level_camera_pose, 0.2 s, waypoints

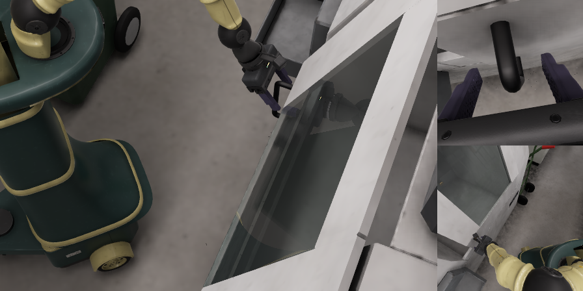R 127 1487 934, 51 83 -22, -39 0 -92, 70. Camera 2516, -2 88 47, 100 2 0
R532872484551583478461500408070

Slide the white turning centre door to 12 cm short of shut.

R532872484551583479461501408072
